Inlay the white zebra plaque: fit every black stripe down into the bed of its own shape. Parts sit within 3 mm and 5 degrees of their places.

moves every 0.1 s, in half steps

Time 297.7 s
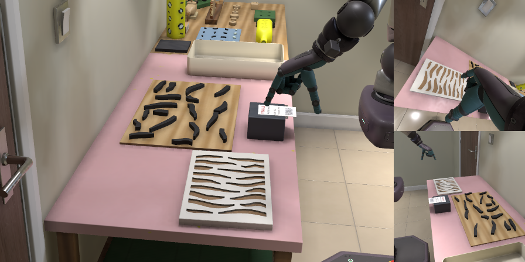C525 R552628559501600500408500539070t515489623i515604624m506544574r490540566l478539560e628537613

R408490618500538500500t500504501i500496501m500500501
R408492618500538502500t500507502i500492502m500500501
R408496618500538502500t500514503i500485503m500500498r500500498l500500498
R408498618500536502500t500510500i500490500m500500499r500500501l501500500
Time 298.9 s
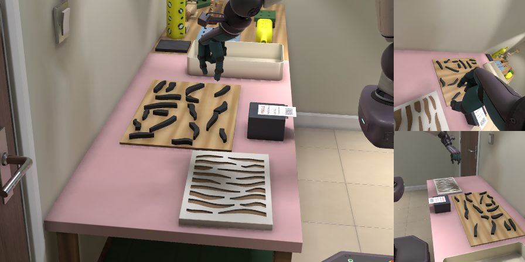C525 R507628612500600500447500585022t515520625i516571625m506544574r490540566l478539560e607544611

R412510615500536500500t500504499i500494499r500500499
R418514607500534500500t501514497i502482496m500500497r500500497l501500498
R427518595500530500500t500504499i500497499m500500499r500501500l501500500
R444520574500524502500t501512498i501492498m500500498r500500499l500500499
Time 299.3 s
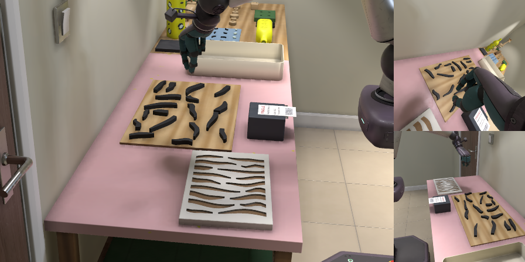C525 R494630628501600500462501593007t516530623i517560624m506544573r490541565l479539559e593551611

R462520553500516502500t499496501i498509502m500500502r500500502l500500501
R479516532500510502500
Rr500500501
hold
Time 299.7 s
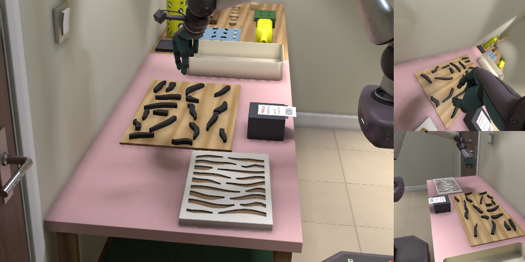C525 R490633633500600500468500595013t515527624i515567625m506544574r490540566l479539559e587555612

hold
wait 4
R505498503
R507496502
hold
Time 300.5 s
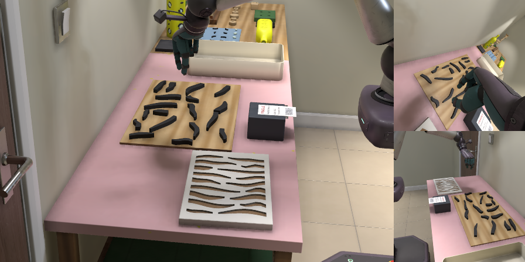C525 R490633633500600500468500595014t515526624i515567625m506544574r490540566l479539559e587555612

hold
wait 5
R502502501e499508502
R502510501e499516502
R503522503e499530502
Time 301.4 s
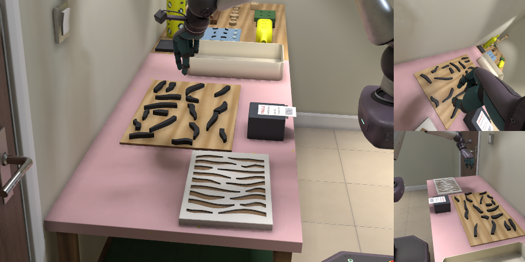C525 R491633633500600500468500595014t515526624i515567625m506544574r490540566l479539559e587555612

R503536503e499542502
R502552501e496554501
R502566501e496560499
R502570501e496562499
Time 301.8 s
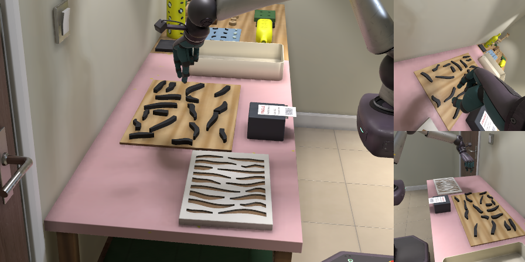C525 R491640633500600500468500595014t515526624i515567625m506544574r490540566l479539559e587562612

R502566501e496562499
R502560501e498562499
R502558501e498562499
R502558501e498562500
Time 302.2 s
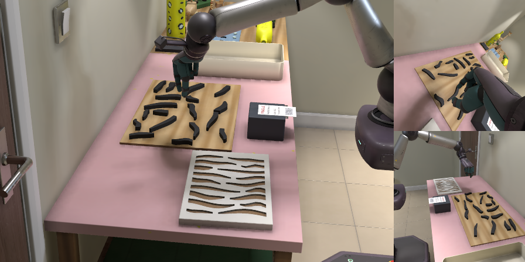C525 R491651633500600500468500595014t515526624i515567625m506544574r490540566l479539559e587572612

R502558501e498562500
R502558501e498562500
R502558501e498562500
R502558501e498562500
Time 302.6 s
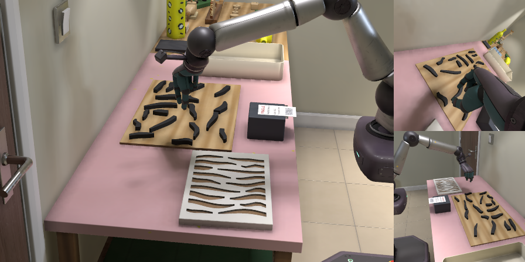C525 R491660633500600500468500595014t515526624i515567625m506544574r490540566l479539559e587581612

R502560501e498562500
R502558501e498562500
R502560501e498562499
R502558501e498562499
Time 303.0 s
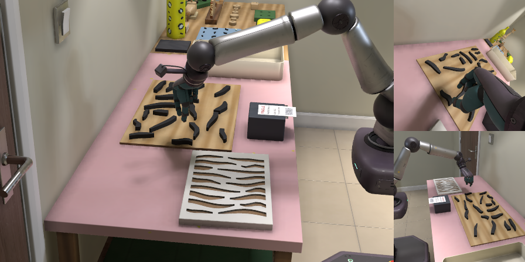C525 R491669633500600500468500595014t515526624i515567625m506544574r490540566l479539559e587590612

R502552501e500560500
R502540501e500556502
R502526501
hold
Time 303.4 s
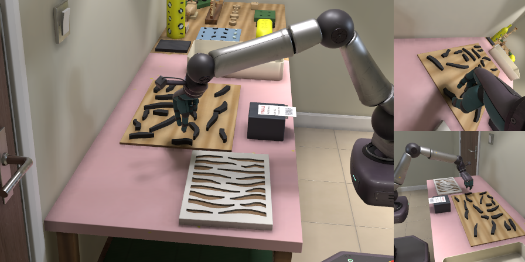C525 R491677633500600500468500595014t515526624i515567625m506544574r490540566l479539559e587599612

R500504502
hold
hold
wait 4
R503510503
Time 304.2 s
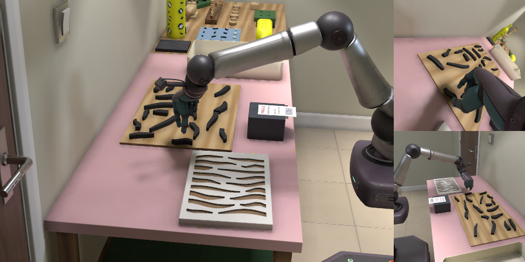C525 R490677633500600500468500595014t515526624i515567625m506544574r490540566l479539559e587600612

R503520505
R504530507
R506534509
R506536509
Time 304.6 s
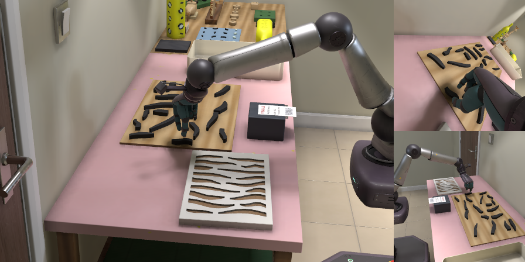C525 R491681634500600500468500595014t515526624i515567625m506544574r490540566l479539559e586600612

R504536507
R503526505
hold
hold
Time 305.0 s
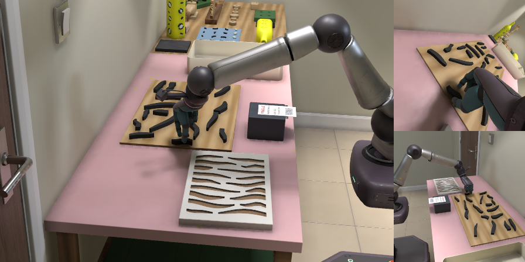C525 R491686634500600500468500595014t515526624i515567625m506544574r490540566l479539559e585601612

hold
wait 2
R502502501
R502506501
R502510501
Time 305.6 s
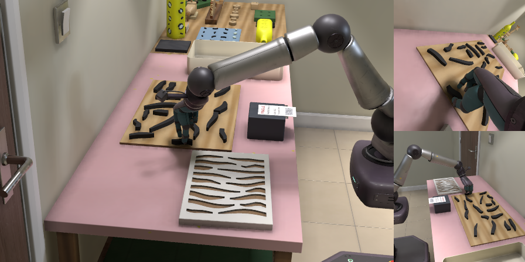C525 R491686635500600500468500595014t515526624i515567625m506544574r490540566l479539559e585601612

R500512502
R500512502
R500512502
R502512501
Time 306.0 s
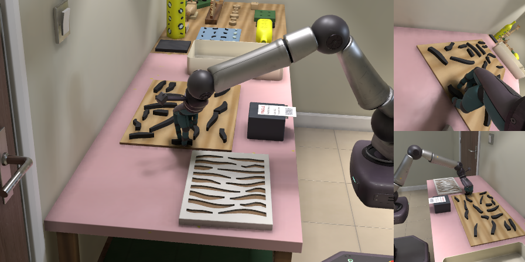C525 R491688635500600500468500595014t515526624i515567625m506544574r490540566l479539559e585602611

R502512501
R502514501
R502498501
Ri500502501
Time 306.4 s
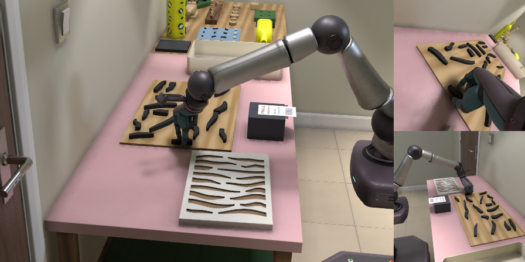C525 R491688635499600500468500595014t515526624i515566625m506544574r490540566l479539559e584602611

Rt500500501
Ri500502501
hold
Ri499502500
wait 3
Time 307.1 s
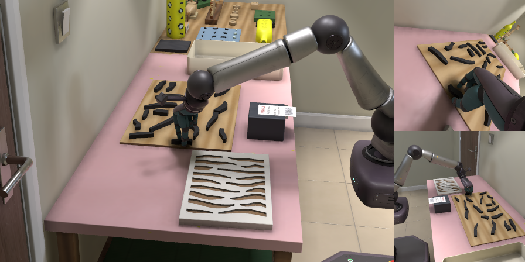C525 R491688635500600500468500595015t515526625i515568625m506544574r490540566l479539559e585602611

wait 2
R501496498500502500500
R501494496t500507499i500496500
Ri500495500
R501494498i500494500
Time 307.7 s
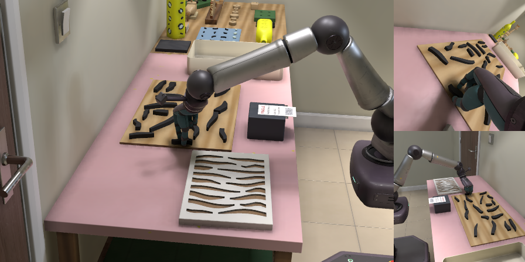C525 R491688634500600500469500595008t515531624i515565626m506544574r490540566l479539559e585602611

Rt500504500i501494500
Ri501494500
Rt500503500i501494500
R500498502t500501499i500497499
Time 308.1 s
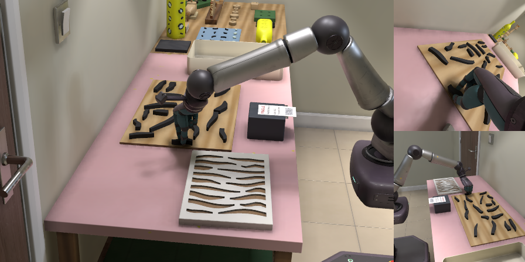C525 R491688634500600500469500595003t515533625i516560626m506544574r490540566l479539559e585602611

Rt501506498i501494498m500500498r500500498l500500499
Rt501509497i501492497m500500497r500500497l501500497
Rm500500497r500500497
Rm500500497r500500497l501501497
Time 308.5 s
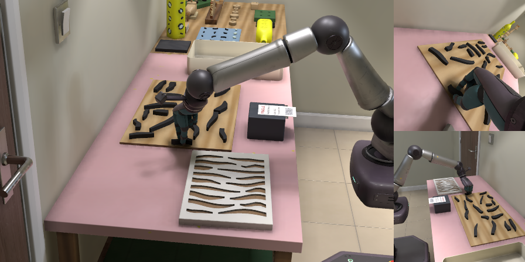C525 R491688634500600500469500595002t515534624i516559625m506544572r490540563l479539557e585602611

Ri501492497m500500497r500500497
Rm500500497r500500497l500500498
Rm500500497r500500497l500500498
hold
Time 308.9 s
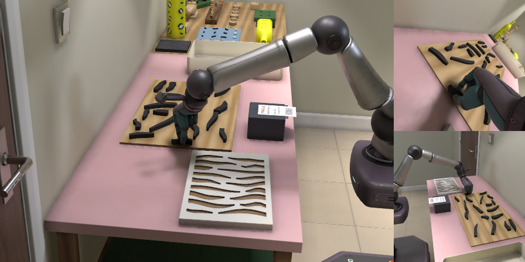C525 R491688634500600500469500595002t515534624i516559625m506544568r490540559l479540554e584602611

R502496501m500500497r500501497l500501498
R502482501
R505466497m500500497l500501498
R514454476
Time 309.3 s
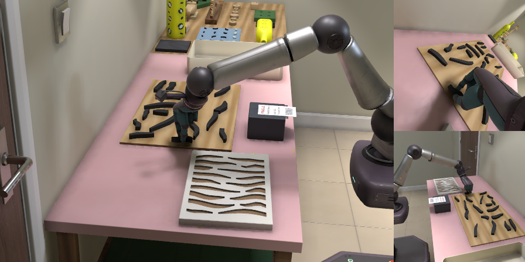C525 R491685634500600500469500595002t515534624i516559625m506544565r490541557l478541552e585601611

R527450450m500501498r499501499l500501499
R541454419
R554464396
R561474381m500500499r500502499
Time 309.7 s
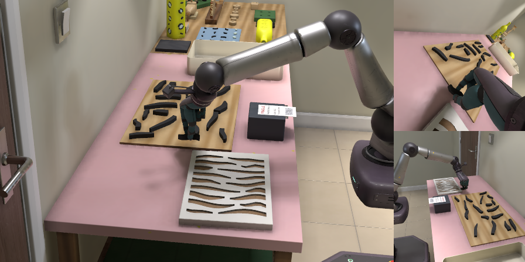C525 R497678622500600500469500595003t515534624i516559625m507545563r490542556l478542551e591598608

R565482374
R567486372
R567490372500500498500
R567492372
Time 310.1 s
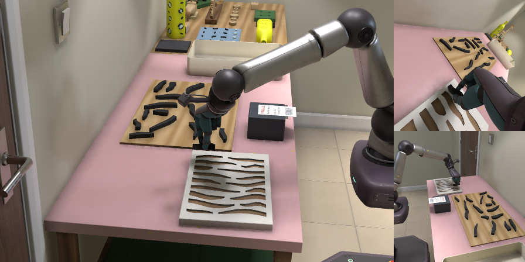C525 R507676602500600500469500595003t515534624i516559625m507545563r490543556l478542551e598595603

R566494370
R568496369
R568498369
R567500372
